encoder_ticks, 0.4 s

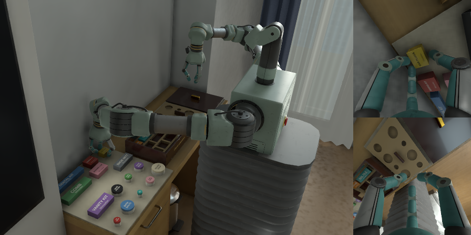R joints 108 64 -95 115 -119 119 -9, 419 -338 227, 0 0 -100, -94 -34 0, 26, tips 0 -21 147, 18 10 147, -18 10 147. L joints 90 24 -111 69 113 -70 64, 640 158 36, 17 -10 -98, -99 -1 -17, 34, tips 0 47 147, 12 -6 147, -12 -7 147. Torso joints 361. Base. Camera -150 1165 985, 34 -78 -52, -90 -42 5
3277,2780,965,3359,696,3398,1945,26,0,-21,147,18,10,147,-18,10,147,3067,2325,787,2832,3339,1256,2774,34,0,47,147,12,-6,147,-12,-7,147,361,0,0,2048

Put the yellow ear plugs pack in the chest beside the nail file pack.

3277,2780,965,3359,696,3398,1945,26,0,-22,147,18,10,147,-18,10,147,3059,2298,798,2760,3459,1155,2739,34,0,47,146,12,-6,147,-12,-7,147,361,0,0,2048
